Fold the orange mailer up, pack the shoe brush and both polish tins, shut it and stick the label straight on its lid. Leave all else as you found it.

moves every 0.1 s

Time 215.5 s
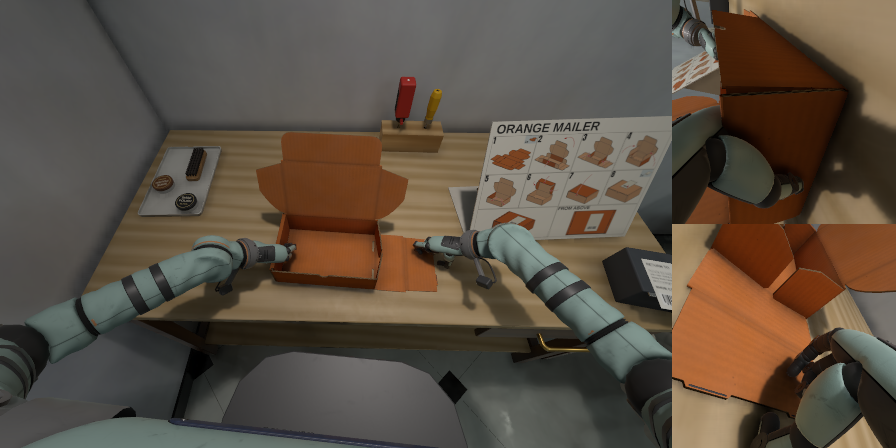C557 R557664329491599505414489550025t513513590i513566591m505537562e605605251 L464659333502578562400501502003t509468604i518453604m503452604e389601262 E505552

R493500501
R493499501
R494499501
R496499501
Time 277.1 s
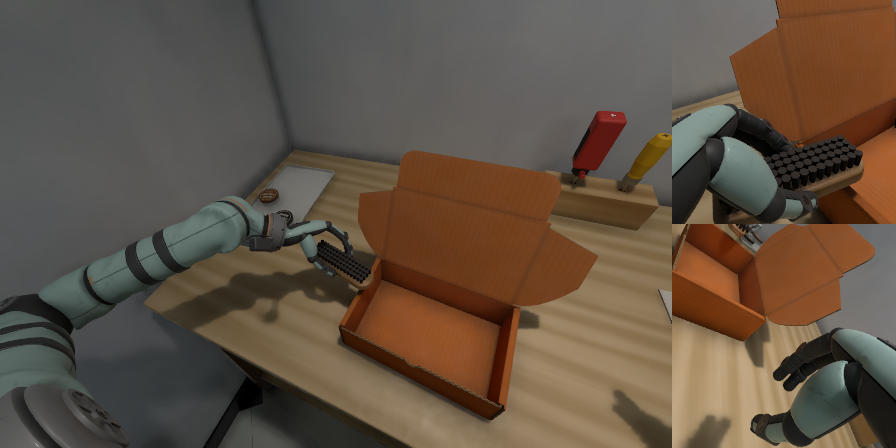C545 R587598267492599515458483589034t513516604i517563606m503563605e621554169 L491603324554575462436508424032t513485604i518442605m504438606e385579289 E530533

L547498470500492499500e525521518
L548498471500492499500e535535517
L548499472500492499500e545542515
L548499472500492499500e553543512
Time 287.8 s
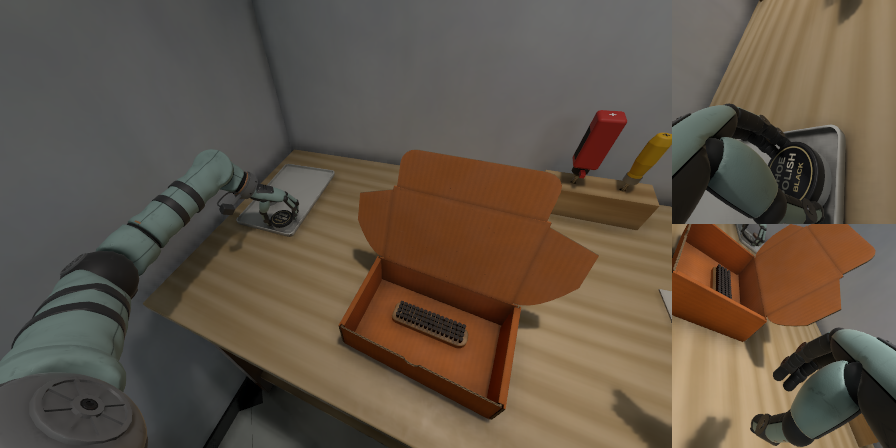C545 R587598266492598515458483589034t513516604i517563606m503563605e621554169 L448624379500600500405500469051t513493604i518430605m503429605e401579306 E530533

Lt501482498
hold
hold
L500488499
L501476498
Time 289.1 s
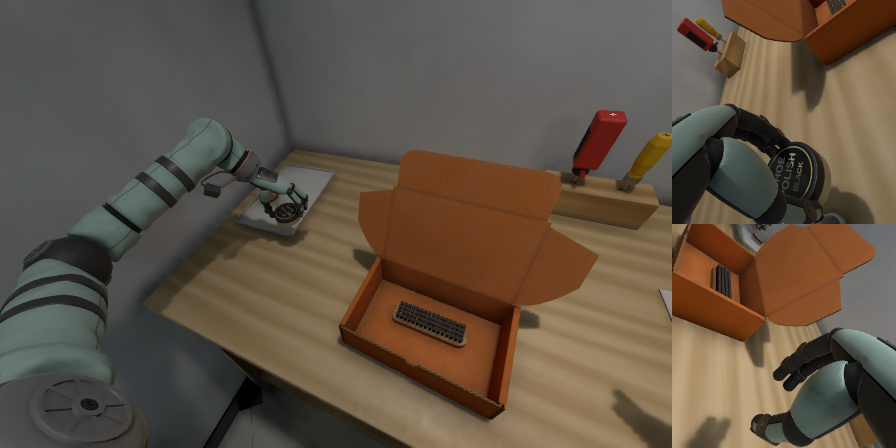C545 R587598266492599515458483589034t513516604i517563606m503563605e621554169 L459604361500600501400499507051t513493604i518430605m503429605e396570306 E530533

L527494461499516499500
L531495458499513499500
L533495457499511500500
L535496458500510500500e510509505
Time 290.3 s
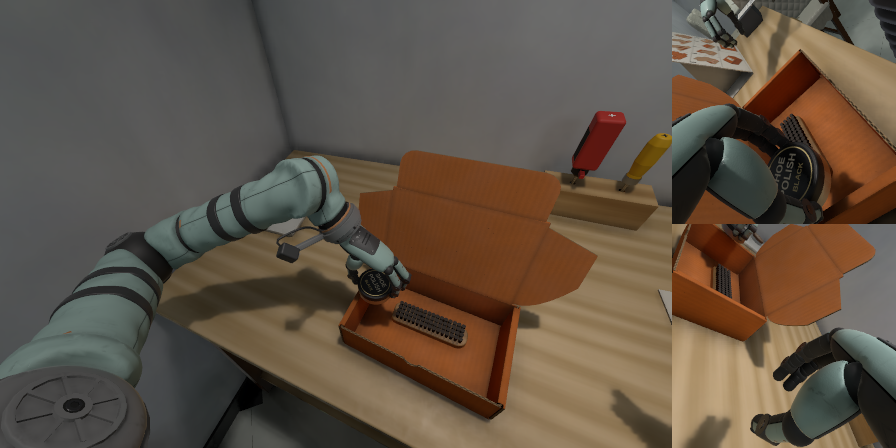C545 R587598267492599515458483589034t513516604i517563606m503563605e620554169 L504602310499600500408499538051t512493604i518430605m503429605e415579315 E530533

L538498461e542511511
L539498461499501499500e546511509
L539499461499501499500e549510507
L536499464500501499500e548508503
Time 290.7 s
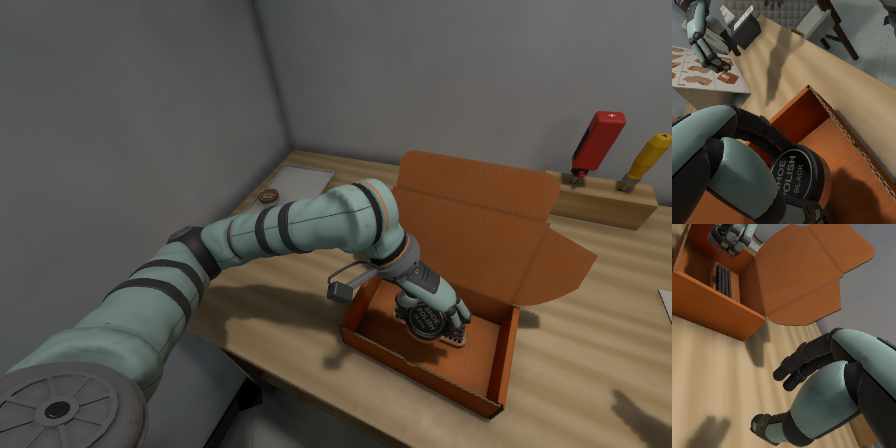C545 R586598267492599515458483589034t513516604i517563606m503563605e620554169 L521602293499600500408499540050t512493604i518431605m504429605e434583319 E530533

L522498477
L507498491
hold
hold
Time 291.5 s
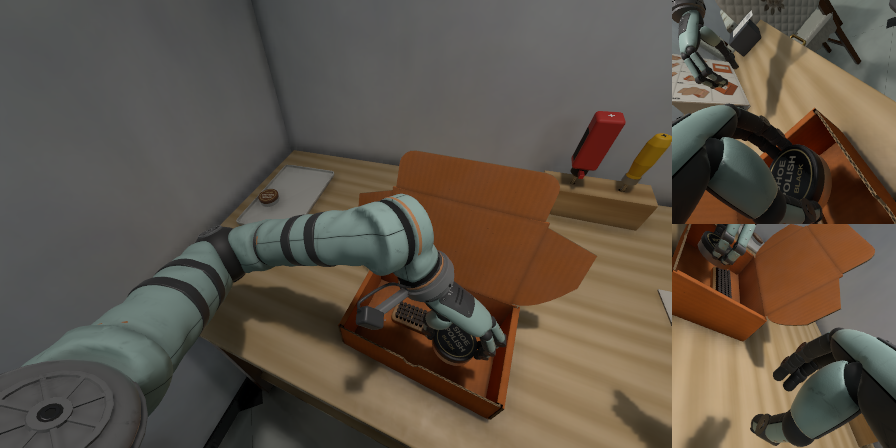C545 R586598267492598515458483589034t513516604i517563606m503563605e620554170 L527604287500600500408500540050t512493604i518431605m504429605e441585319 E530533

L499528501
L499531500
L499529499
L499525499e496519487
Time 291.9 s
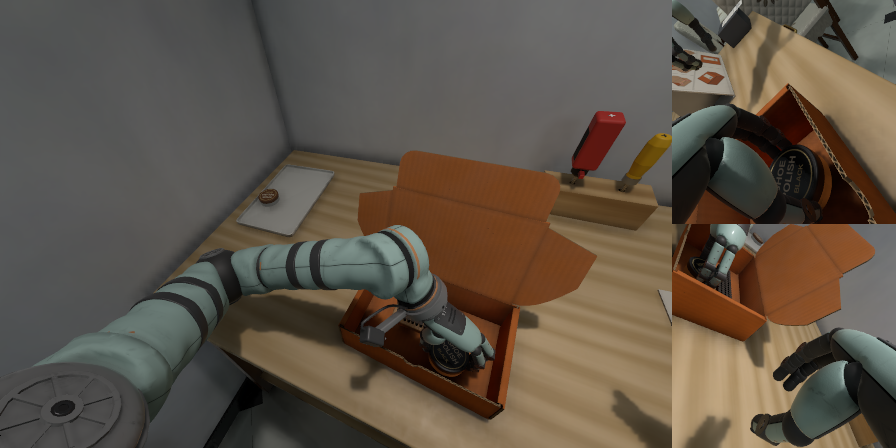C545 R586598267492598515458483589034t513516604i517563606m503563605e620554169 L527617288500600500408500540050t512493604i518431605m504429605e439593314 E530533

L499519499e497515489
L499512500e498509493
L499506500e499505496
hold
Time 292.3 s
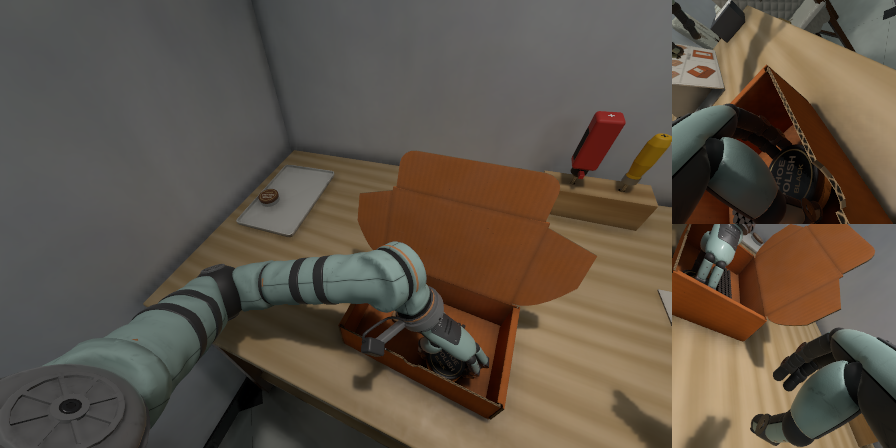C545 R587598267492598515458483589034t513516604i517563606m503563605e620554170 L527623288500600500409500540050t512493604i518431605m504429605e437598310 E530533

Lt502483499
hold
hold
Lt501491500i500505500m500503500
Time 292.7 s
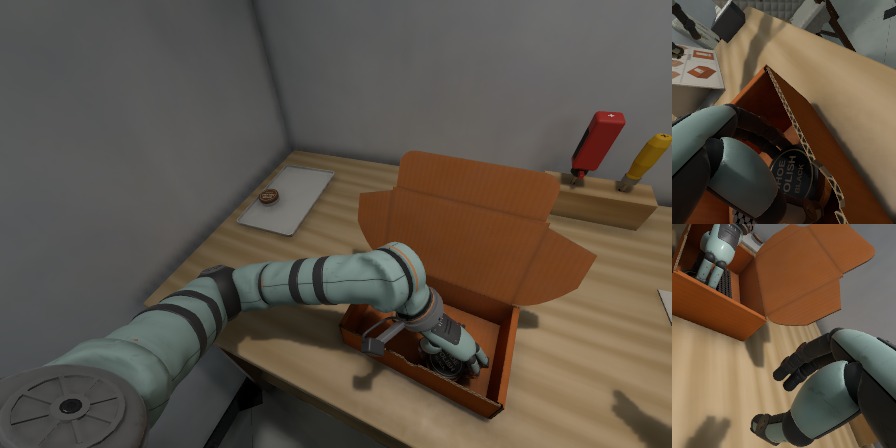C545 R587598267492598515458483589034t513516604i517563606m503563605e620554170 L527624288501600500409500540051t513494605i518431605m504429605e437598310 E530533

Lt499500500i500499500m500500501
L499499499t499501500m500499500
L499495499t500501500i500498500m500498500
L499475500t500501500i500498500m500498500
L497454502t500502500i500497500m500497500
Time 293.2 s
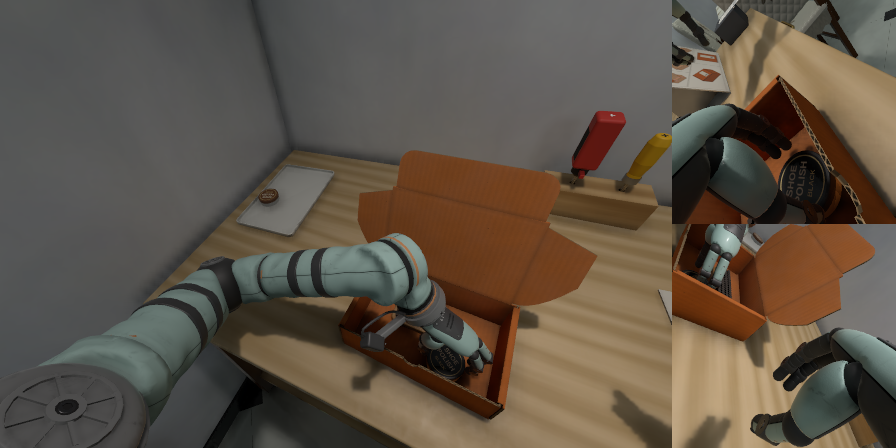C545 R587598267492598515458483589034t513516604i517563606m503563605e620554169 L527616288500600500408500540055t512495605i518428605m504427605e438595312 E530533

L491450509500496500500t500507500i500491500m500492500
L483457519500493500500t500508500i500490500m500492500e486470515
L472474529m500494500e470480505
L463490535e459488497
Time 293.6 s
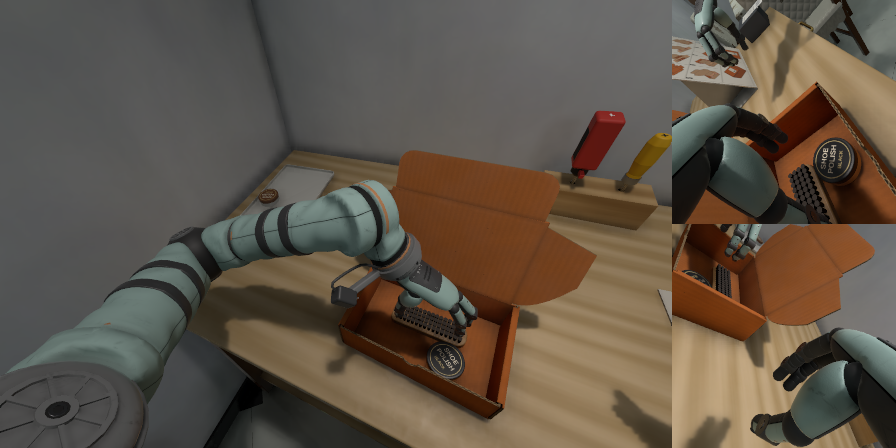C545 R586598267492598516458483589034t513516604i517563606m503563605e620554170 L518602298500600500406500535072t512503605i518418605m504419605e432583319 E530533

L459498538499501500500e456491491
L459499539e458491489
L459499538500501501500e462489488
L458500538501501501500e467489488
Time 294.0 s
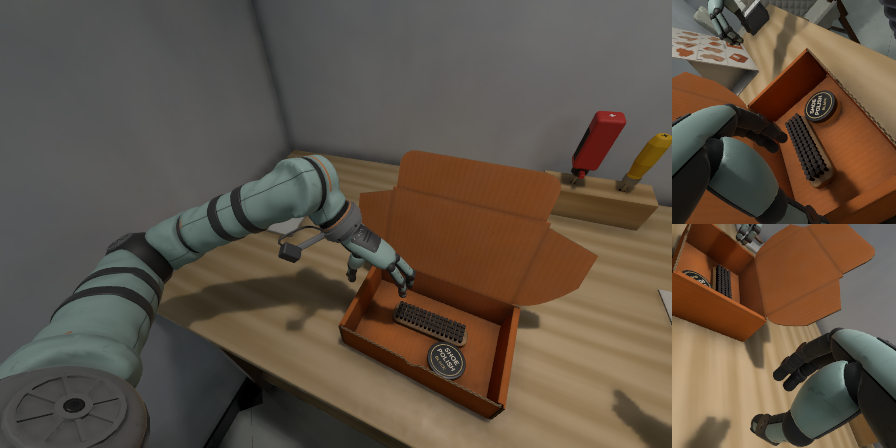C545 R587598267492598516458483589034t513516604i517563606m503563605e620554169 L501602314501600500407501536073t512504605i518418605m504418605e413578314 E530533

L458500539501501501500e471489488
L459500539
L461500540500498500500
L461500540500494500500
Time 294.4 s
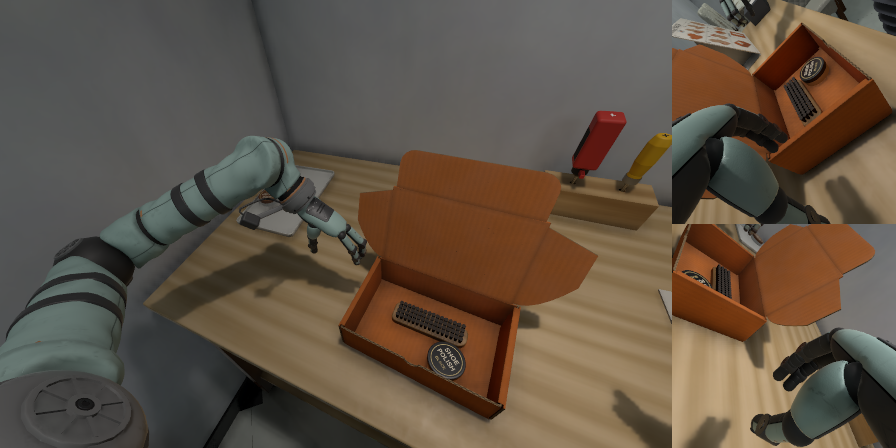C545 R587598267492598515458483589034t513516604i517563606m503563605e621554169 L484602332501600499406501534073t512504605i518418605m504418605e401573309 E530533

L462500541500489501500
L463500542501485501500
L464501543501482501500
L464502544500481501500e496499496
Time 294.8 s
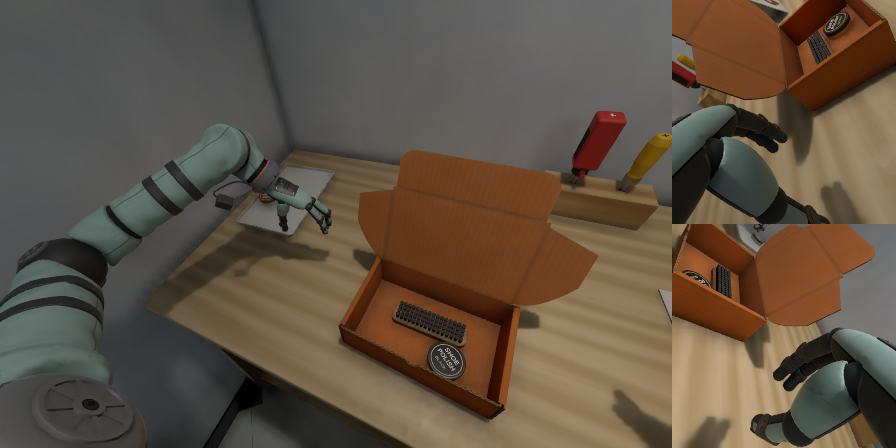C545 R587598267492598515458483589034t513516604i517563606m503563605e621554169 L468602350501600499401501512073t512504605i518418605m504418605e395570305 E530533

L465502544500481501500
L467502543501481501500
L470502540501481501500
L474502536501480501500
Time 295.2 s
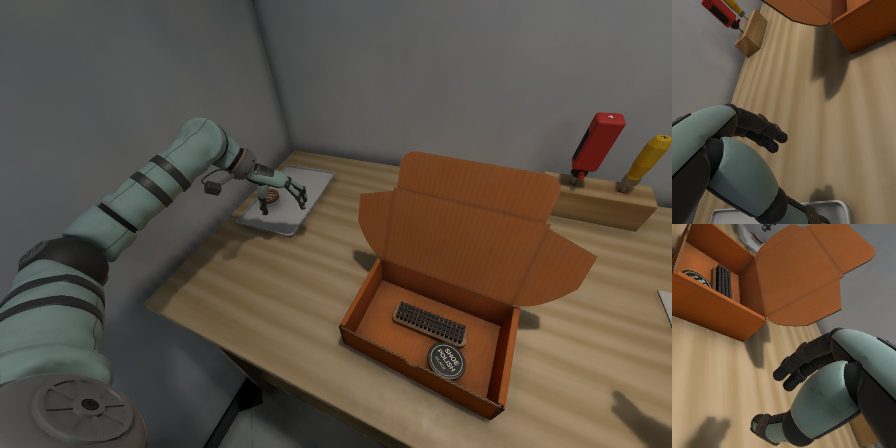C545 R587598267492598515458483589034t513516604i517563606m503563605e621554170 L455603369501600499401501484073t512504605i518418605m504418605e396569305 E530533

L480502529501480501500
L484502522501480501500
L486502519501480501500
L487502519501481501500
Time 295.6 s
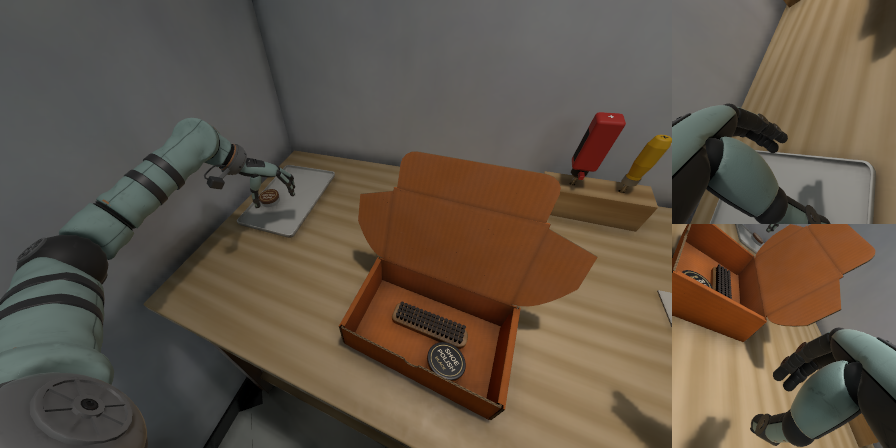C545 R587598267492598515458483589034t513516604i517563606m503563605e621554170 L449605379500600499410500456073t512504605i518418605m504418605e396569306 E530533

L488502519501481500500
L488502519501480500500
L488502518500480501500
L489502518500481501500
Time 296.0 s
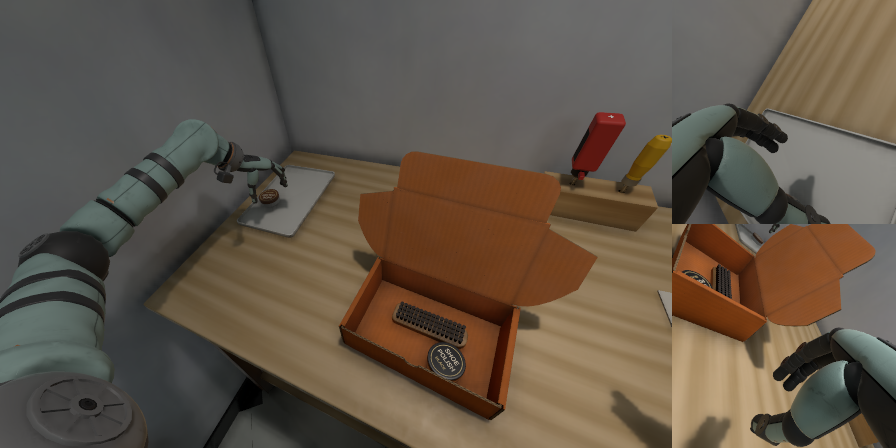C545 R587598267492598515458483589034t513516604i517563606m503563605e621554169 L444606388500600499427499432073t512504605i518418605m504418605e397568307 E530533

L489502518501481500500
L490502517501480500500
L490503517501480501500
L491503517501481501500
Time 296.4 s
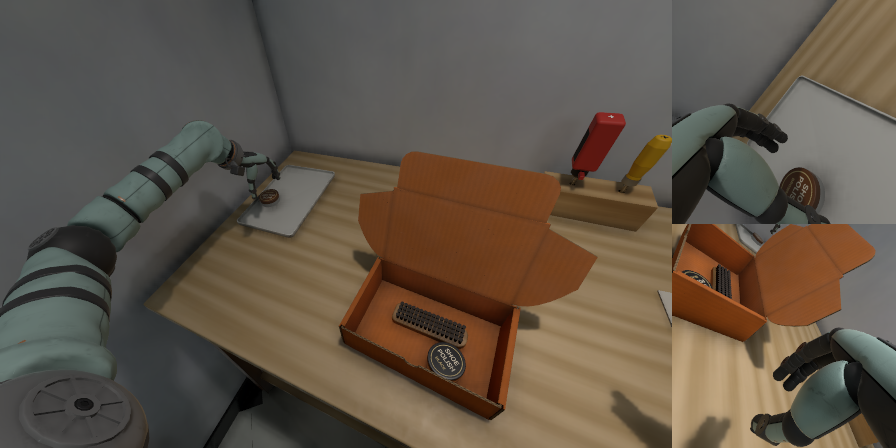C545 R587598267492598515458483589034t513516604i517563606m503563605e621554170 L439607396500600500450500413073t512504605i518418605m504418605e399567308 E530533

L491503517500481500500
L491503517500481500500
L492503516501481501500
L493503515501482501500
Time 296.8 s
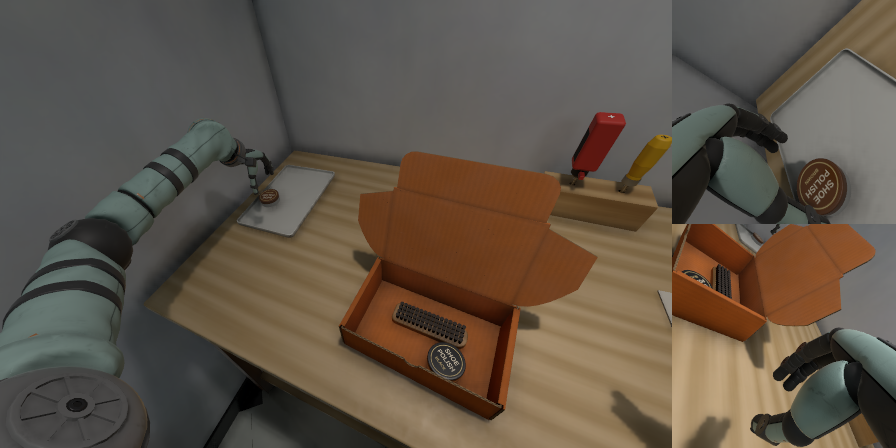C545 R587598267492599515458483589034t513516604i517563606m503563605e621554169 L436609404500600500476500403073t512504605i518418605m504418605e403567312 E530533

L496501508501488500500
L499499502
hold
L500499498500500501500
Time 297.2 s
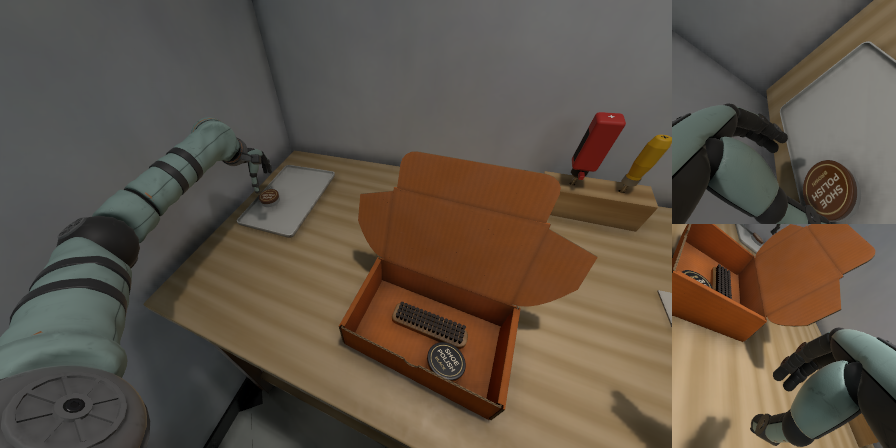C545 R587598267492598515458483589034t513516604i517563606m503563605e621554169 L435609405500600500483500401073t512504605i518418605m504418605e405568313 E530533

hold
hold
L500512499
L500524498
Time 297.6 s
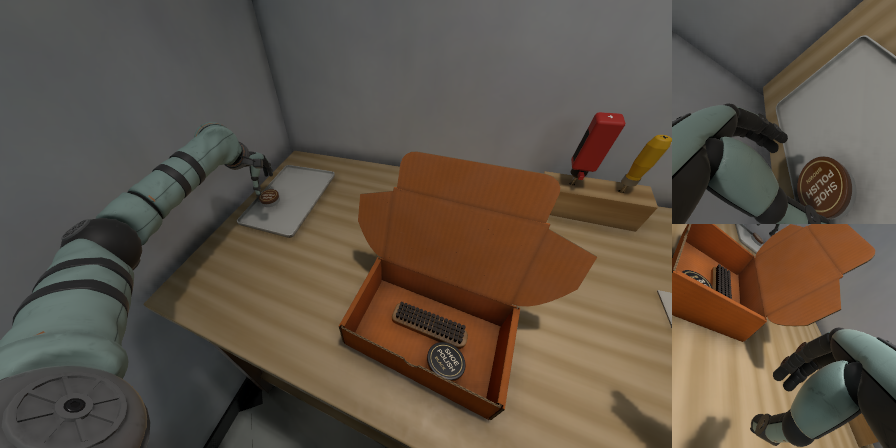C545 R587598267492598515458483589034t513516604i517563606m503563605e621554170 L435614405500600500483500401073t512504605i518418605m504418605e406569313 E530533

L500526498
L499523498
L500518498
L500513499
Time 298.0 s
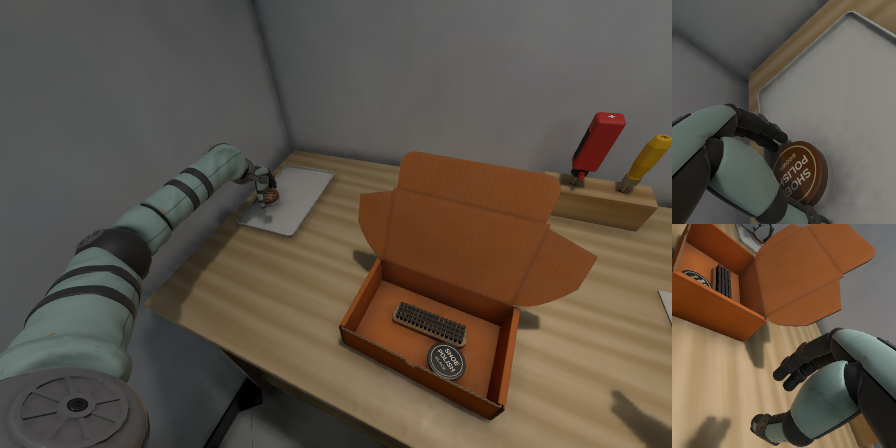C545 R587598267492598515458483589034t513516604i517563606m503563605e621554169 L435623405500600500483500401073t512504605i518418605m504418605e407573312 E530533

L500506499
hold
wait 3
L500499499t500495500i500505500m500505500
hold
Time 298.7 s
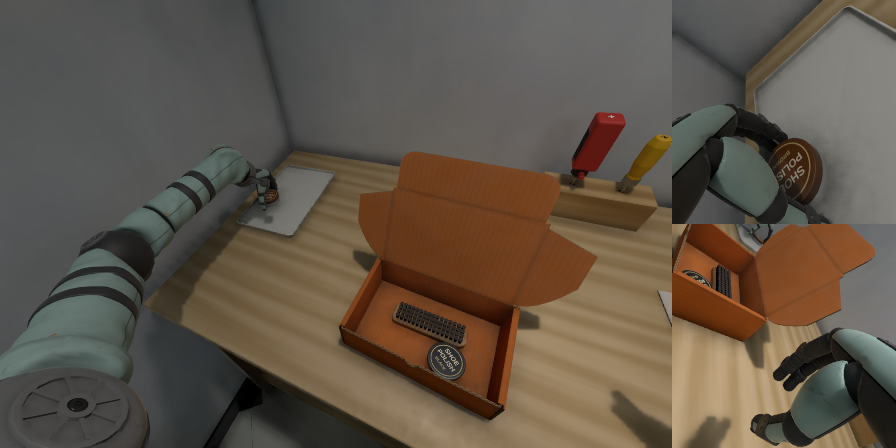C545 R587598267492598515458483589034t513516604i517563606m503563605e621554169 L435625405500600500483500401071t512503605i518419605m504419605e407575312 E530533

Li500505500m500505500
Lt500496500i500505500m500505500
Lt500496500i500505500m500505500
Lt500496500i500505500m500505500
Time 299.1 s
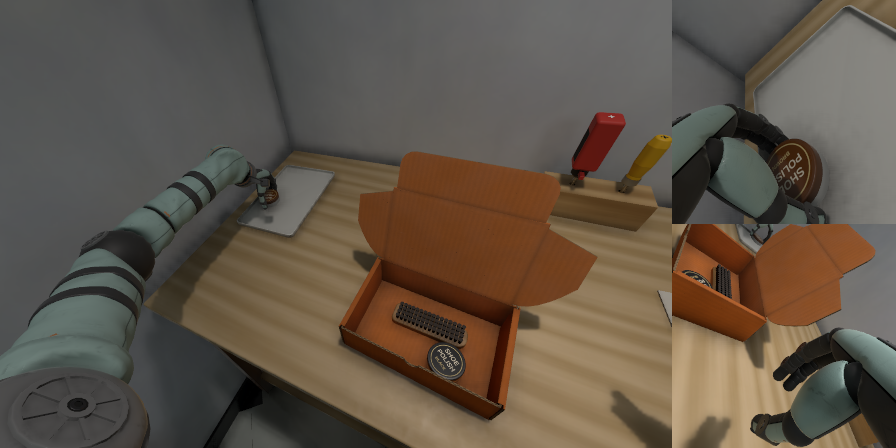C545 R587598267492598515458483589034t513516604i517563606m503563605e621554169 L435625405500600500483500401058t513497605i518426605m504426605e408575312 E530533

Lt500496500i500505500m500505500
Lt500496500i500505500m500505500
Lt500497500i500502500m500501500
Lt500490500i500505500m500502499
Lt501484499i500508499m500504499
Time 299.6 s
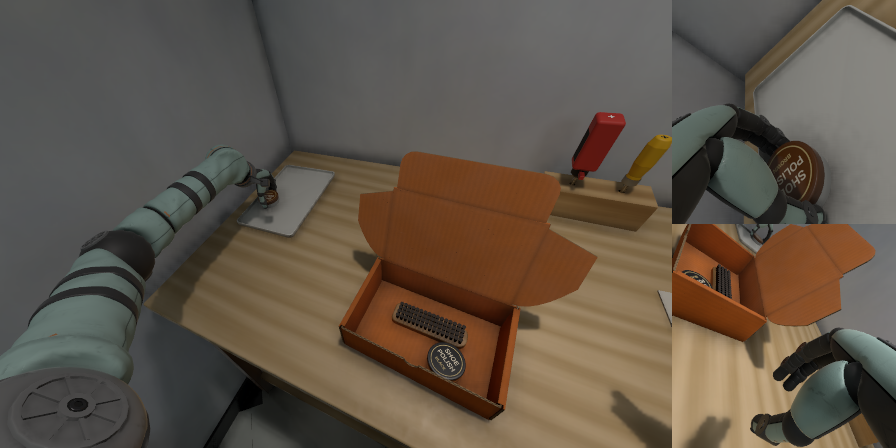C545 R587598267492598515458483589034t513516604i517563606m503563605e621554169 L435625405500600500483500401053t513495605i518429605m504429605e408575312 E530533

Lt501483499i500510499m500505499
Lt501482498i499511499m500507499
Li499512499m500507499
Lm500507499
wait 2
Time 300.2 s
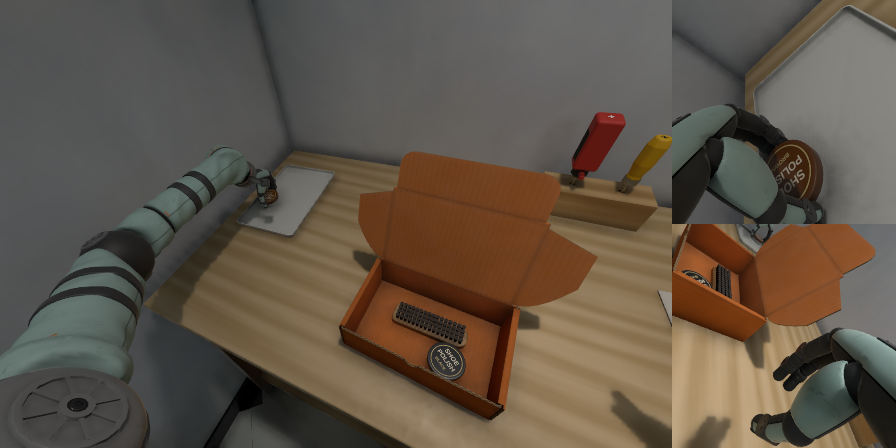C545 R587598267492598515458483589034t513516604i517563606m503563605e621554169 L435625405500600500483500401051t513494604i518431605m503430605e408575312 E530533

L500487498
L500476498500501500500
L503468494500504500500
L506465489500508500500
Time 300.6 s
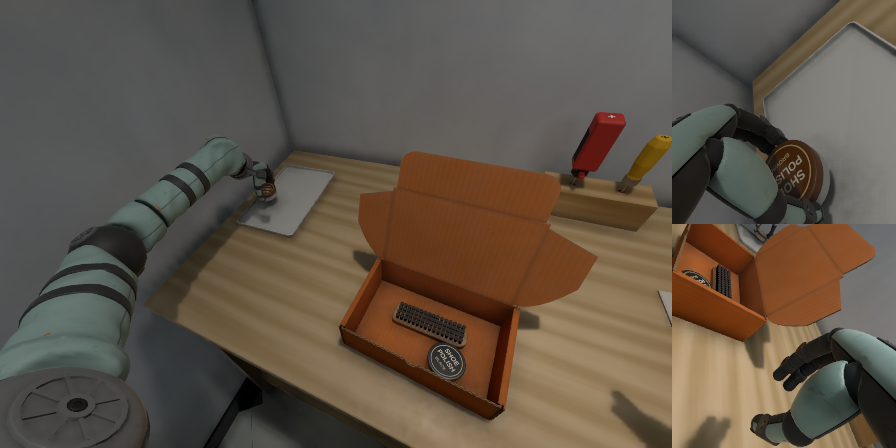C545 R587598267492599515458483589034t513516604i517563606m503563605e621554169 L436617404500600500481500402051t513494604i518431605m503430605e405571312 E530533

L507473488500513500500
L506485488500517500500
L506491487500519499500
L507492486500519499500
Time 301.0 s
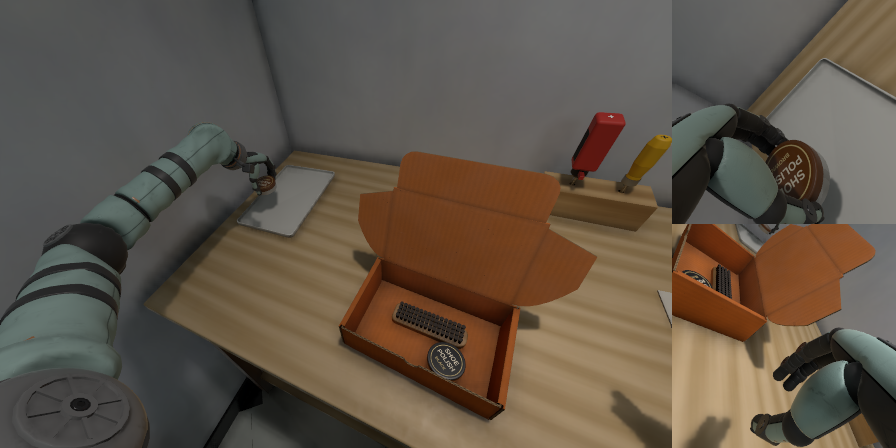C545 R587598267492598515458483589034t513516604i517563606m503563605e621554169 L439609399500600501458500409051t513494604i518431605m503430605e401568310 E530533

L507493484500518500500
L508493482499518500500
L509493481499518500500
L509494481500519500500
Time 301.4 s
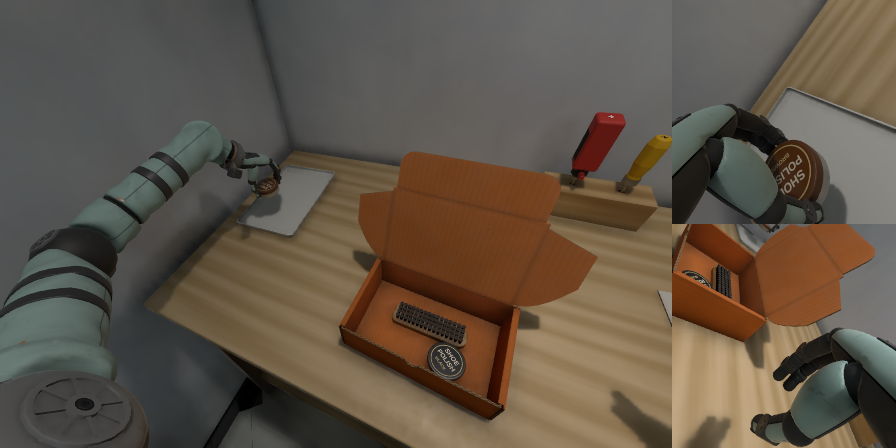C545 R587598267492598515458483589034t513516604i517563606m503563605e621554169 L442607392500600500435500424051t513494604i518431605m503430605e398568308 E530533

L509495480500519499500
L510496479499518500500
L510495478499518500500
L510495478500519500500
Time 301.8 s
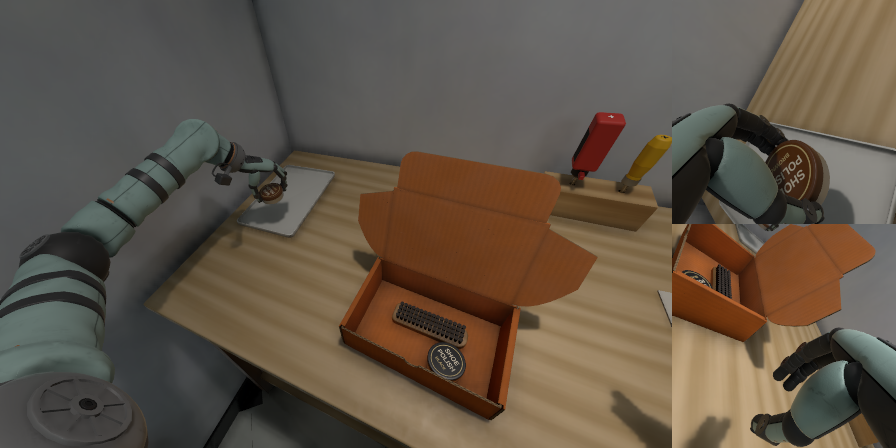C545 R587598267492599515458483589034t513516604i517563606m503563605e621554169 L447605383500600500417500445051t513494604i518431605m503430605e396568306 E530533

L511496478500519500500
L512497478499518500500
L512497478499518499500
L513497477499519499500
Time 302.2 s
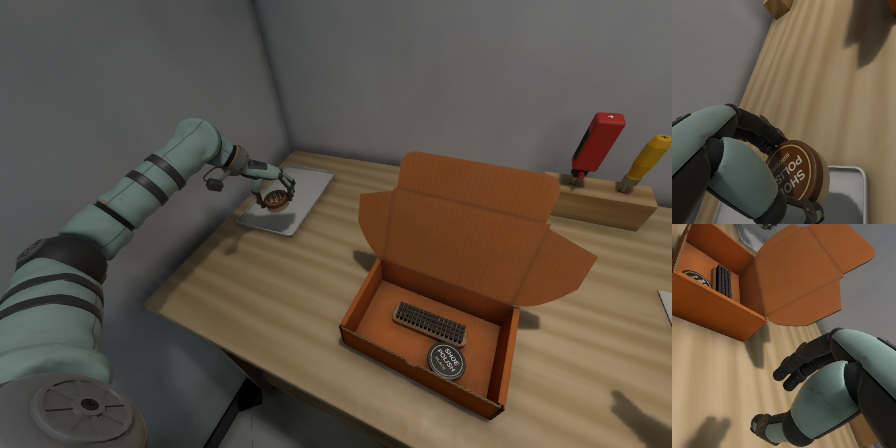C545 R587598267492599515458483589034t513516604i517563606m503563605e621554170 L452604374500600501405500470051t513494604i518431605m503430605e396569305 E530533

L517497472499519500500
L523496465500518500500
L528496460500518500500
L531496458499518500500
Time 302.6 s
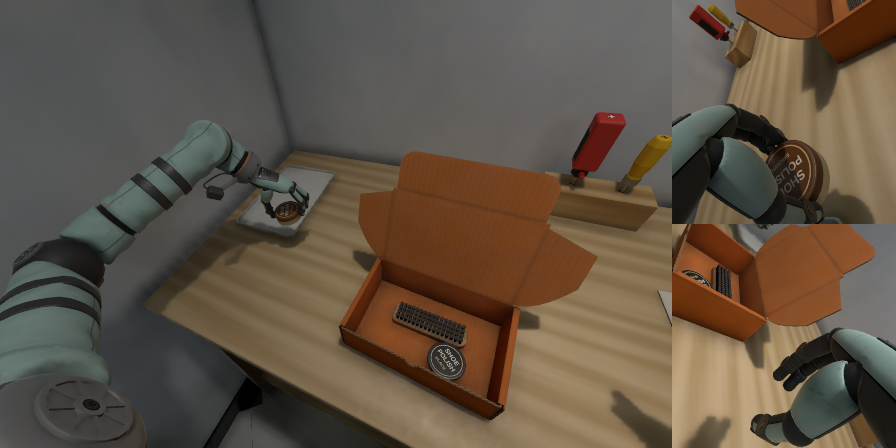C545 R587598267492599515458483589034t513516604i517563606m503563605e621554170 L461603360500600501400500497051t513494604i518431605m503430605e395569304 E530533

L533497457499518500500
L534497457499518500500
L533498457499517500500
L533497457499516499500t500482498
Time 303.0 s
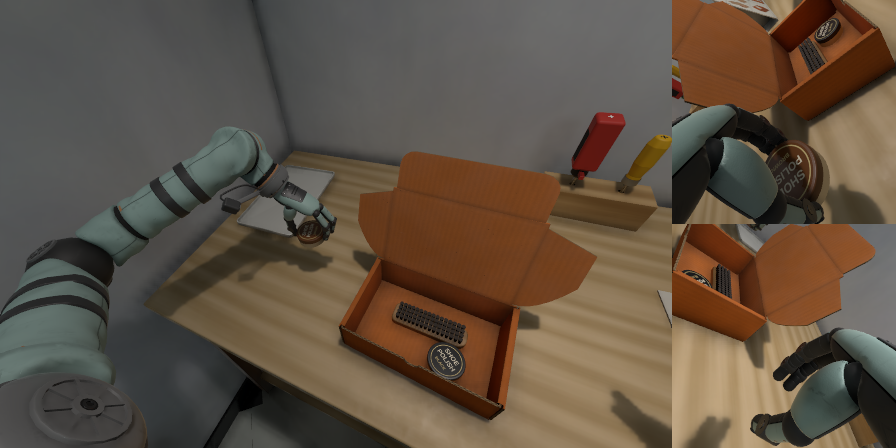C545 R587598267492599515458483589034t513516604i517563606m503563605e621554170 L475603342499600501403499524051t513494604i518431605m503430605e397571306 E530533

L533498457499513499500
L533499457499510500500
L532499457499506500500
L532498456500503499500e518513508
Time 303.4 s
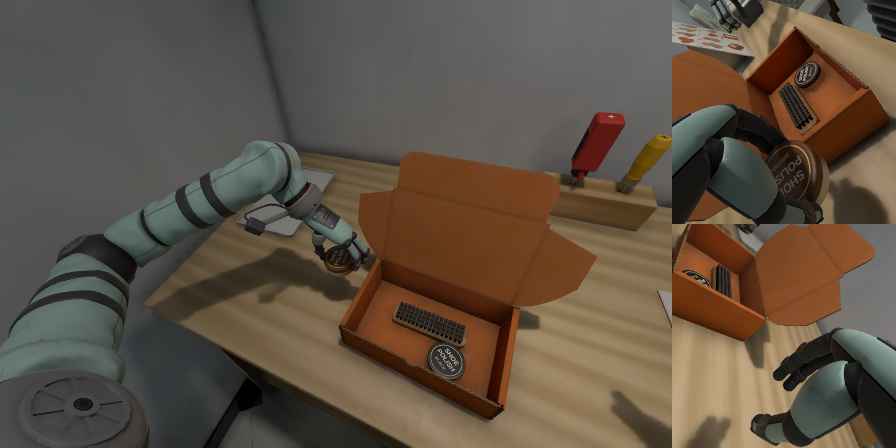C545 R587598267492599515458483589034t513516604i517563606m503563605e621554170 L490603324499600500408499538051t512494604i518431605m503430605e403573310 E530533

L532499456e522515509
L532499456499501499500e526513511
L532499456e530513511
L530499459499501499500
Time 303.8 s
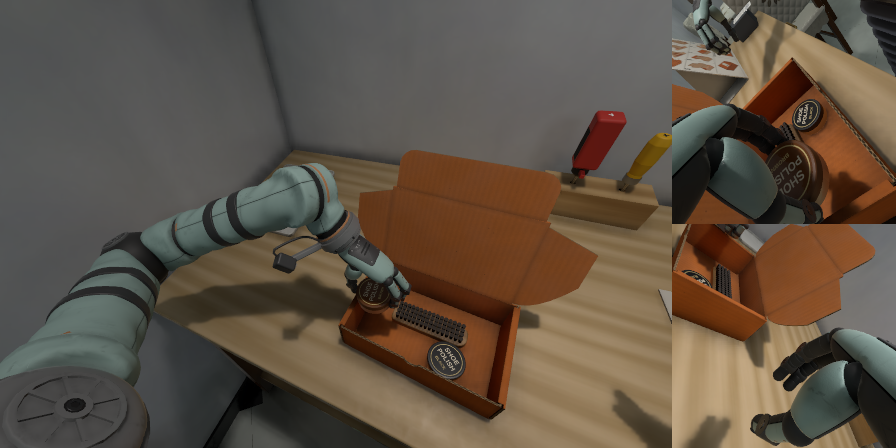C545 R587598267492599515458483589034t513516604i517563606m503563605e620554169 L503603305499600500408499540051t512494604i518431605m503430605e414578314 E530533

L518499474
hold
L500499498
hold
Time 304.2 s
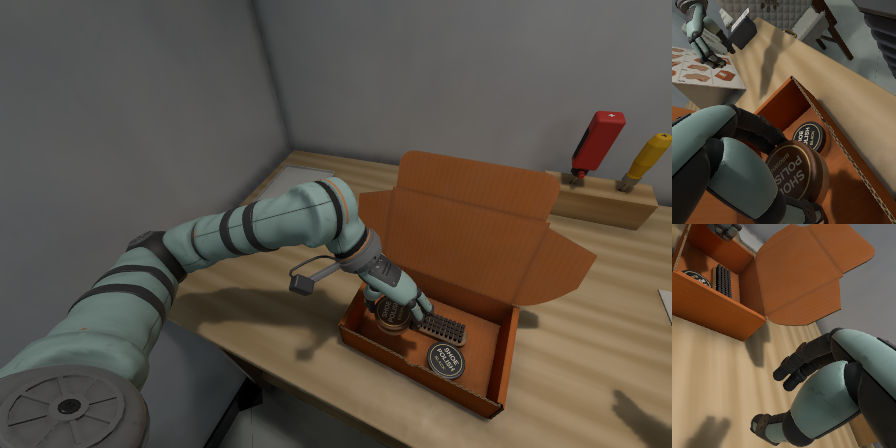C545 R587598267492598515458483589034t513516604i517563606m503563605e620554169 L508603299500600500409500541051t512494604i518431605m503430605e418580316 E530533

L500501500
L500512500
L499524499
L499530499
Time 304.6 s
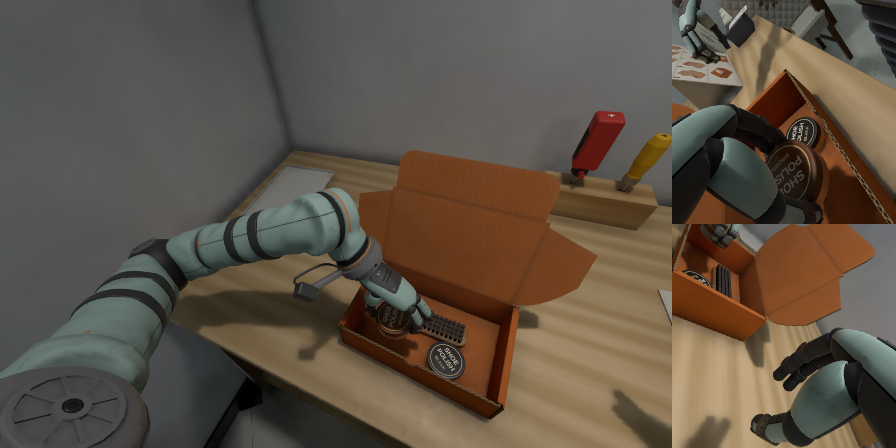C545 R586598267492598515458483589034t513516604i517563606m503563605e620554170 L508609299500600499409500541051t512494604i518431605m503430605e418584314 E530533

L499531499
L499527499
L499521499e500517489
L499515499
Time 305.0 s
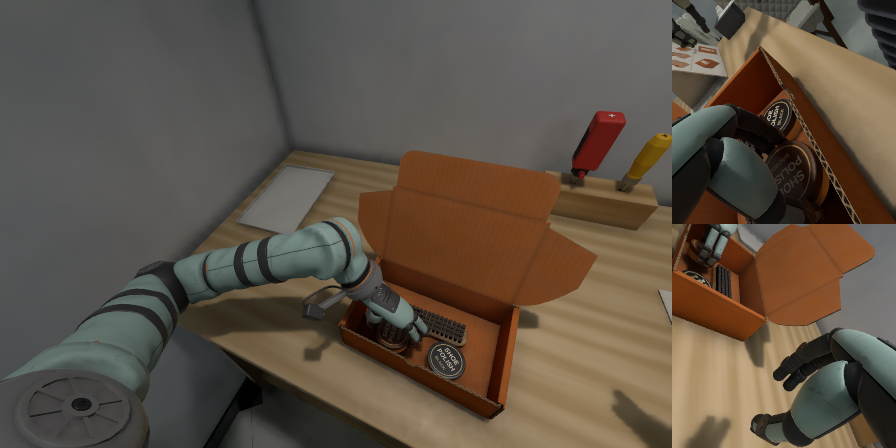C545 R587598267492598515458483589034t513516604i517563606m503563605e620554169 L508621299500600499409500541051t512494604i518431605m503430605e417592308 E530533

L500510499
hold
L499500500
hold
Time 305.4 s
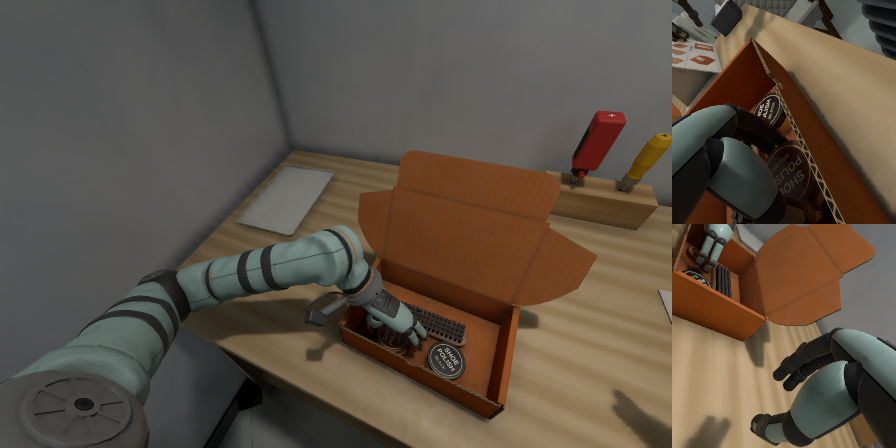C545 R587598267492598515458483589034t513516604i517563606m503563605e620554170 L508624299500600500409500541051t512494604i518431605m503430605e417594307 E530533

hold
L499498499t501487499i499508499m501505499
L499497499t500495500i500503500m500502500
Lt500501500i500499500m500499500
L500494500t500501500m500498500
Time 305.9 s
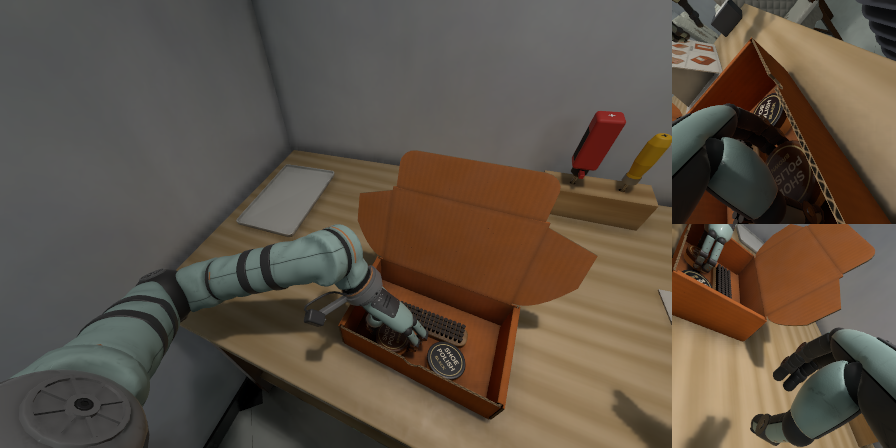C545 R587598267492598515458483589034t513516604i517563606m503563605e620554170 L508624299500600500409500541054t512496604i518429605m503429605e417594307 E530533

L500475500t500501500i500498500m500498500
L499455499t500502500i500498500m500497500
L499447499t500504500i500494500m500495500
L499450499t501502500e508470518
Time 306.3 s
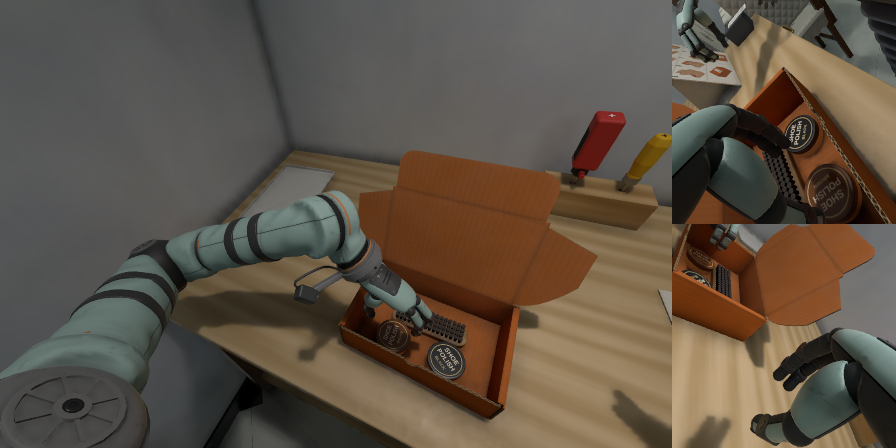C545 R587598267492598515458483589034t513516604i517563606m503563605e620554170 L508605299500600500409500540060t512498604i518425605m503425605e418583314 E530533

L499469499
L499489499
hold
hold
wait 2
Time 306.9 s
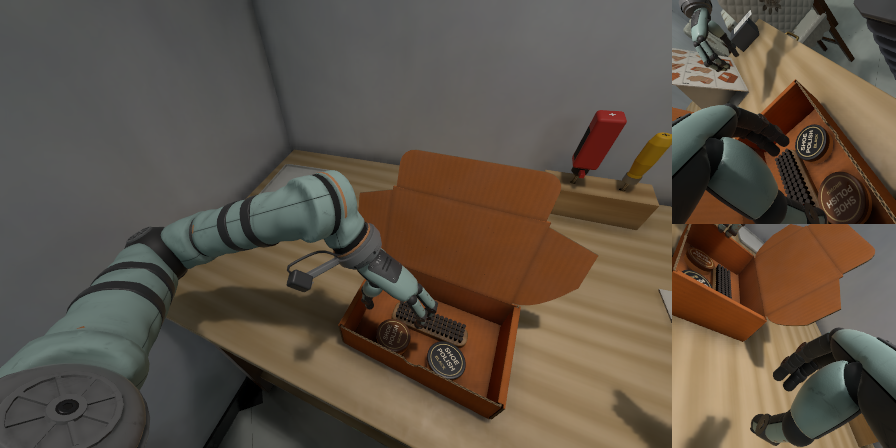C545 R586598267492598515458483589034t513516604i517563606m503563605e620554169 L508600298500600500409500541062t513498604i518423605m503423605e419579316 E530533

R499496499 L500496500e500493501
R499490499e499494500 L499490500501500500500e498479501
R499482498501500499500e498487499 L499482499e496466499
R499475497e497483499 L499476498e496460497
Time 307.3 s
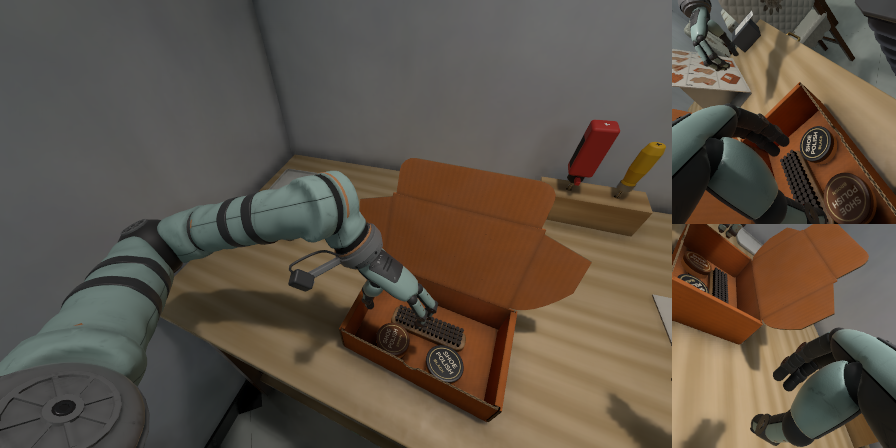C544 R587598268493598516458482589034t513516604i517563606m503563605e621554170 L509601300500600500409500541062t513498604i518423605m503423605e419574319 E530533

R499472498e497481500 L499471498e496459497
R499472499e498481501 L499472499e498463496
R500475500e498482501 L499475500e498467495
R500477500e497483500 L499477500e498470495
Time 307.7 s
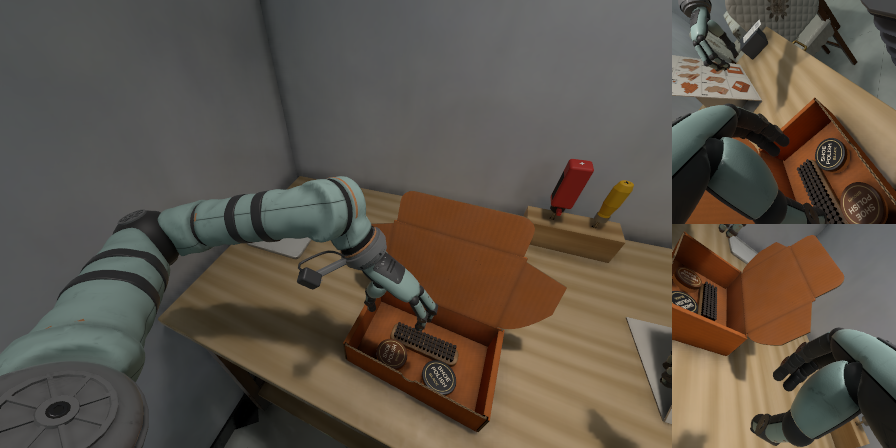C542 R591599274493598516458482589034t513516604i517563606m503563605e623558176 L513602307500600500409500541062t513498604i518423605m503423605e422570324 E530533

R499478499e497484500 L499478500e499472495
R499478499e497484501 L499479499e500473495
R499478499e498483501 L500478499e500473495
R499480500e498483501 L500479500e500474496
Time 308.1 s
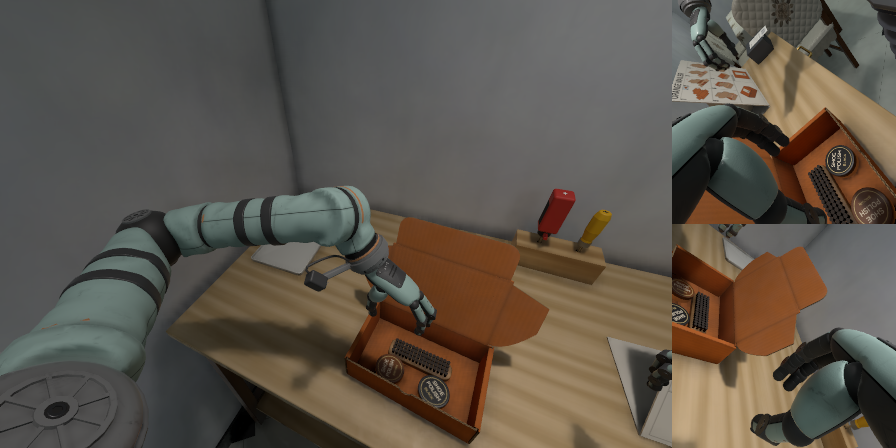C539 R594601279493598516459482589034t513516604i517563606m503563605e624561181 L517604312500600500409500542062t513498604i518423605m503423605e424569327 E530533

R500482500e498485502 L499482500e500476496
R500487500499501501500e498488502 L499487500e500481496
Re498493502 Le501488497
R499498500500500500500
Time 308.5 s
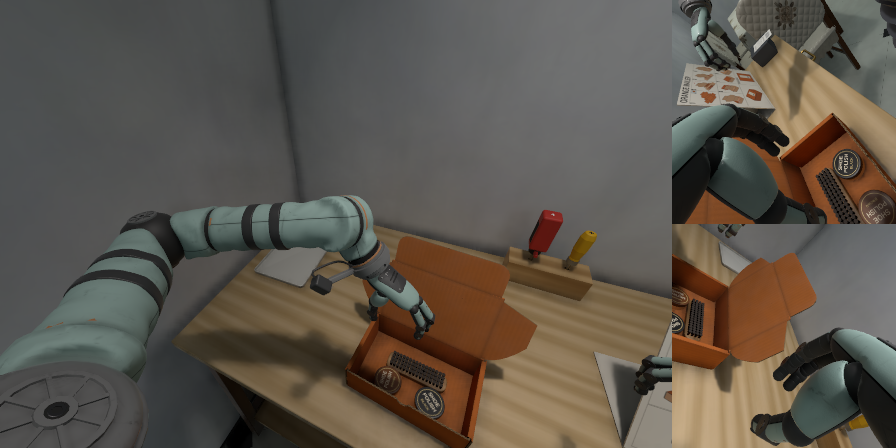C538 R597605283492598515460483590034t513516604i517563606m503563605e626564184 L519608316500600500409500542062t513498604i518423605m503423605e426569329 E530533

hold
L500498500500500500500
hold
L499498499 E499501
